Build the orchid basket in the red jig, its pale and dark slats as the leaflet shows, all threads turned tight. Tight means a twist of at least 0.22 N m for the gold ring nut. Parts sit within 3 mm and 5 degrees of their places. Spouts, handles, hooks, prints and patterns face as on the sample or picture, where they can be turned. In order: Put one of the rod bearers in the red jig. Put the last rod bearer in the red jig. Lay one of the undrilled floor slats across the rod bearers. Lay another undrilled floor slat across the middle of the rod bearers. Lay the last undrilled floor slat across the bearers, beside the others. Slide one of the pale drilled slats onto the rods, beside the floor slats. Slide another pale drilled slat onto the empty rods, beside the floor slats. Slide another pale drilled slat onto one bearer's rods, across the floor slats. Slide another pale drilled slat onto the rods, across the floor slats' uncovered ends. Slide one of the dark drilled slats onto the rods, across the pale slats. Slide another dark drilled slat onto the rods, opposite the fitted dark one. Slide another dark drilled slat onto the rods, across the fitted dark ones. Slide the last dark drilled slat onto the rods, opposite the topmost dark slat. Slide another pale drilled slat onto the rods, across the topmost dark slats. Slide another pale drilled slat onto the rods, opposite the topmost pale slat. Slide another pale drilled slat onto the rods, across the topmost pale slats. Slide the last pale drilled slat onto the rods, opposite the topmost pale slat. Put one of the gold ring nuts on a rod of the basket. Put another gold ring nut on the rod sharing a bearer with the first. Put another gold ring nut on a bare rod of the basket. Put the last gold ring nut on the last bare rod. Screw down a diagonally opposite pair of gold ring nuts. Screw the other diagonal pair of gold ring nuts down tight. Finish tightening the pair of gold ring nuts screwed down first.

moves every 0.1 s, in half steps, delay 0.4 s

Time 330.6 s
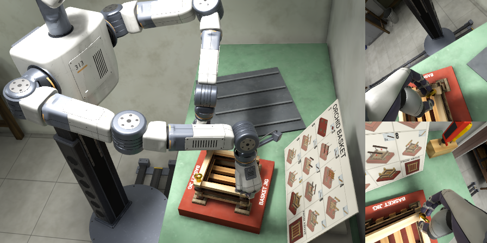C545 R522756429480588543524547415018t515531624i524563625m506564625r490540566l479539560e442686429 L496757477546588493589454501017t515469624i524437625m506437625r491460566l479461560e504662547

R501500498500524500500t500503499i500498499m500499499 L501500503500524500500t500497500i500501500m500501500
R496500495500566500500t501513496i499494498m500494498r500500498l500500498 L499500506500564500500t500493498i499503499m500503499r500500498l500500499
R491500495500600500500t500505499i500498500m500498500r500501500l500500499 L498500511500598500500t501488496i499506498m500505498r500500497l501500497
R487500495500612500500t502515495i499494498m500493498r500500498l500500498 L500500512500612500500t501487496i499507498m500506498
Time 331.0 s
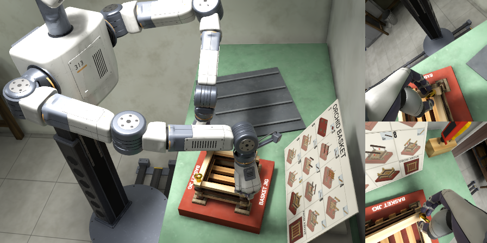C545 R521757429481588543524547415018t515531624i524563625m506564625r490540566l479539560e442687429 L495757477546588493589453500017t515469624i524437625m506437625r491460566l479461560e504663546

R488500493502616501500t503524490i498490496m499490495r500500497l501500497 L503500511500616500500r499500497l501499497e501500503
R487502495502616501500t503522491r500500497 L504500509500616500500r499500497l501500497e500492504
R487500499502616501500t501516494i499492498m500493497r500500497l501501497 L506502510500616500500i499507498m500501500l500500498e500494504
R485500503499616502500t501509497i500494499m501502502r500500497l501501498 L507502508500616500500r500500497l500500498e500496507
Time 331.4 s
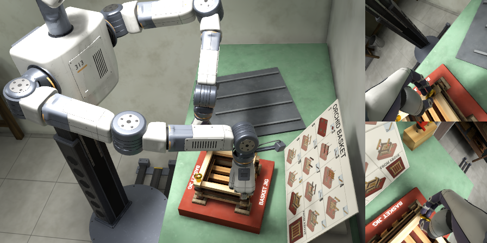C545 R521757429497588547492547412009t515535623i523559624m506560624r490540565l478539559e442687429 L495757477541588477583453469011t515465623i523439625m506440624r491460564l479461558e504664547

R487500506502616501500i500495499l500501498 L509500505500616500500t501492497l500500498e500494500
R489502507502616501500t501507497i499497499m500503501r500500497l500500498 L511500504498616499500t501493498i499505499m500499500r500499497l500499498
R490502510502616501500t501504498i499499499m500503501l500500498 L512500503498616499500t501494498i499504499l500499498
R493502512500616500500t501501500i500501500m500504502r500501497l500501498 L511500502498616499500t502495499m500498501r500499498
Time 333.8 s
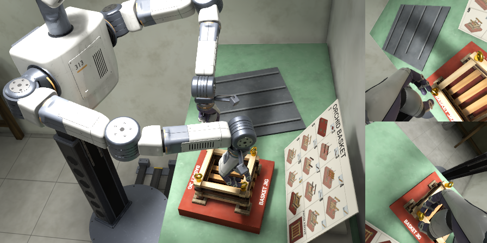C545 R519750428547588508412547500018t515530624i524563625m506563626r490540566l478540558e440685423 L495750479481588456477453415017t515469624i524437625m506437625r490459562l479460557e504658550

R513500501500378500500 L497500489500378500500e499492495
R514500504500376500500 L497500489499376502500r500501501e499494495
R510510506498382499500 L499508490499382502500r500501501
R509526508498392499500 L502524489500394500500
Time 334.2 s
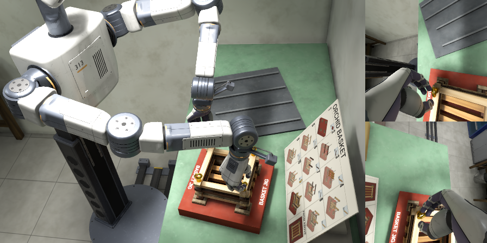C545 R520749428526588540441547435018t515530624i524563625m506563626r490540566l478539560e441684424 L495750478519588457548453426017t515469624i524437625m506437625r490459564l478461559e504659549

R506538506498424499500 L502538492500424500500
R503538502500470500500 L501538498500470500500
R500528500500500500500 L499528502500500500500
R500514500500508500500
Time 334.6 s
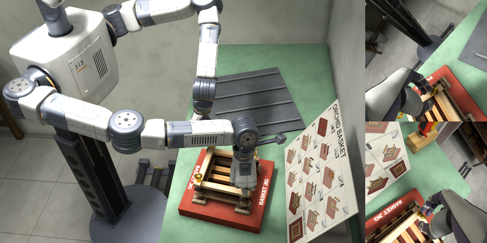C545 R521750428494588547497547412018t515530624i524563625m506563626r490540566l478539560e442683427 L495750477542588479585453475017t515469624i524437625m506437625r490460565l478461559e504658547

hold
hold
L500500500
R498500499500508500500t500501500i500499500m500499500 L500500500499508502500t500498500i500503500m500503500
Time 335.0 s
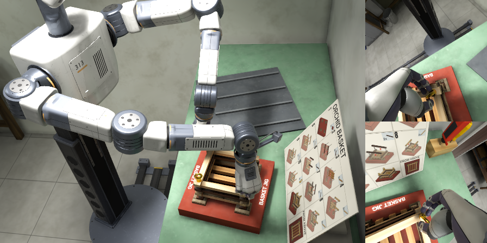C545 R522757429480588543524547415018t515530624i524563625m506563626r490540566l478539560e443686430 L496757477547588493588453501017t515469624i524437625m506437625r490460566l478461559e504661545

R495500497500544500500t501508498i499497499m500496498r500501499l501500499 L500500504500544500500t500497500i499501500m500501500
R491500495500582500500t500503500i500497500m500497500r500501500l501500500 L499500509500584500500t500498500i500502500m500502500
R491500495500608500500t500506498i499497499m500496498r500500499l500500499 L498500511500610500500t500496499i500502500m500502500
R489500496500614500500t500505498m500498499r500500498l500501498 L501500510500614500500t501491497i500504499m500504498r500500497l501500498e501502503
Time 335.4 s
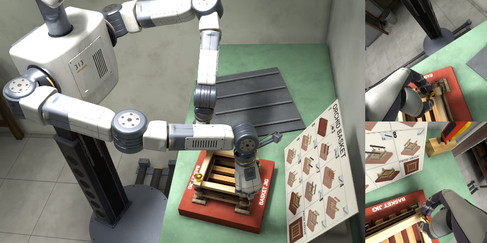C545 R522757429481588543523547415018t515530624i524563625m506563626r490540566l478539560e443686430 L495757477547588493588453500017t515469624i524437625m506437625r490460566l478461559e504661545

R488500497500616500500t501508498i499497499m500496499r500500497l500500497 L503502511500616500500t501486496i499506498m500506498e500498500
R487500499500616500500t501508498m500496499r500500497l501500497 L507502508500616500500t501488496m500504498r500500497l501500497
R487500499502618501500i500497499m500495498r500500497l501500498 L507500508500616500500i499506498m500503499r500500497
R486500504502616501500t501508498m500495498l500501498 L508500507500616500500l500500498
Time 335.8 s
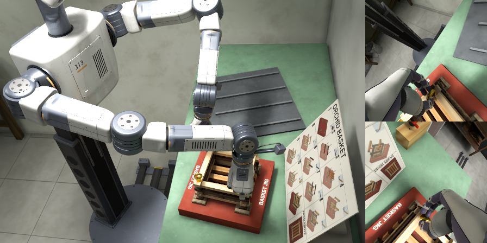C545 R521757428501588547484547413012t515533624i524560625m506560625r490540566l479539559e442687429 L495757477539588473580453462013t515467624i524439625m506439625r490460566l478461559e504662547

R490500506502616501500t501509497i500497499m500495498r500501498l500501498 L510502506500616500500t501492498r500500497l500500498
R491500508500616500500t501510497r500501498l500501498 L511502504498616499500r500500497l500500498e499492502
R494500510500616500500t500505498i500498500m500498499r500501497l500501498 L511502502498616499500t502493498m500500501l500499498e499490502
R496500511500616500500t500503499i500499500l500501498 L512500500498616499500t502494498i499503499m500498501r499499498l500499498e498490499
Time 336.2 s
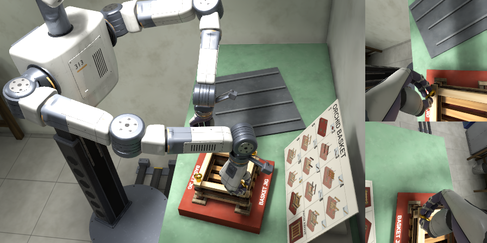C545 R520757428537588529423547457006t515537623i523557624m506558624r490540562l479539556e441687427 L495757479504588453522453414007t515464623i524439625m506444623r491460562l479460556e504662547

R497502512500616500500t499502500m500499500r500501498l500501498 L511500497500616500500t502495499l500499498
R501502514500618500500t499501500i499500500r500501499 L512500495500618500500t501497500i499502500m500497501r500499499l500499499
R504500514500618500500m500500501r500501500l501500500 L510500494500618500500t500498500r500498500
R506500513501616498500i500501501r500500501l501499502 L509502492500616500500r500499501l500500501e500498500
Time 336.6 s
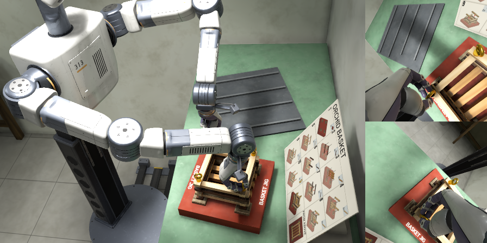C545 R519757428547588495415547523006t516537623i524557624m506558624r490541559l478541553e440689425 L495757480470588463456453424008t515465624i524440625m506444623r491460559l479460553e504661548

R507500511501616498500r500500502e497514498 L506502490498616499500t500498499i500501499r500500502l500501502e497494498
R508500509501602498500t500501500e498510499 L503500490498602499500t500498499i500500499m500499500
R502496504500534500500m500499500r500500499l500500499 L501496498500534500500t500499500i500499500m500499500r500500499l500500499
R498490496500456500500t500499500i499500499m500501500 L500490504500456500500t500501500i500499501
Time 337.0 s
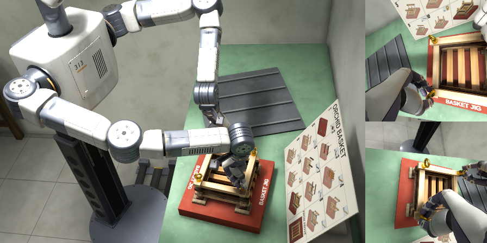C545 R518757429530588463455547576008t515535624i523558624m507559625r490542558l479541552e439690424 L497757480453588495415453477011t516466624i523440625m506442624r490458558l478459552e504661548

R493478492500402500500t500498500i499502500m500503500 L498478511500400500500t500503500i500497501m500498500
R493470489500382500500i500501500l500501499 L494468510500382500500i500498500e498482511
R494468487500376500500 L491466508500376500500m500498500r500500502l501500502e498480508
R497472485500376500500i500499499 L489472507500376500500m500498501r500501504l500500503e498486503
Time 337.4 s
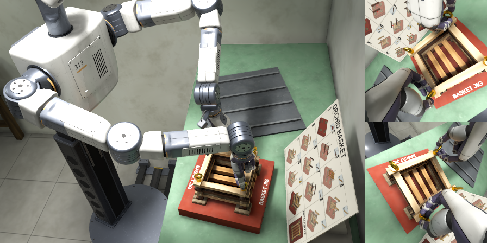C545 R518757430509588454497547588010t515534624i523558625m507559625r490542559l479541553e439691424 L497757479456588518414453521012t516467624i523440625m506441624r490459559l478460553e504660548

R502482485500376500500m500501500r500500501l500499501 L488482505502376501500l500501503e499492502
R505492487499376502500t500499500i500502500r500500502 L489494503502376501500e499496497
R508500491499376502500i501503501r500497504l501498503 L489500498502376501500m500499500r500500502l500500502
R508500491500376500500i501503501r500499506l501498504 L490500497500378500500r500500502l500500502
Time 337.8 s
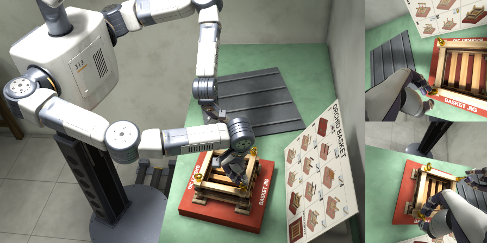C545 R518751429540588475434547558014t515532624i523560625m507562625r490542558l478542552e439689422 L496751480457588480426453451017t515470624i523437625m506439624r490459559l478459553e504657550

R509500492500376500500t500499500l501499505 L490500494500376500500r500500502
R511500493500376500500r500501503l500500504 L490500494500376500500r500500502l501500502e500502493
R513500498500376500500r500500502 L492500491500376500500r500500502e499498490
R513500501500376500500l500500502 L494500490500376500500r500500502e498492492
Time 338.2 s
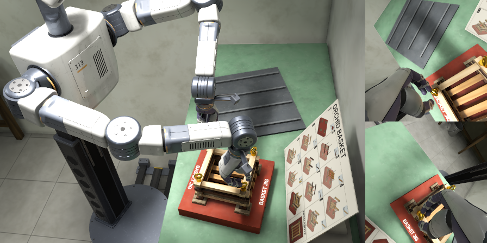C545 R519750428547588508412547500015t515531624i523561625m507563625r490541560l478540553e440686423 L495750479481588457477453415017t516470624i523437625m506437625r490460562l478460556e504656549

R514500504498376499500l500500501 L497500489499376502500l500501501e498492492
R513504505498378499500 L499502490499378502500
R510518506500386500500 L502518489500388500500
R508534507500404500500 L501534491500406500500
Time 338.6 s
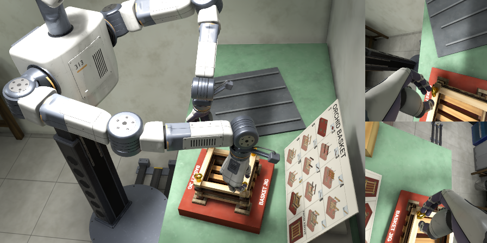C545 R521749428522588542447547429017t515531624i524563625m507563625r490540565l479539559e441684425 L495750478523588459555453431018t516470624i523437625m506437625r490460565l479460558e504657548

R504540505 L500540496500448500500
R502534501500488500500 L500532500500488500500
R501520498500506500500 L499520502
L499508502
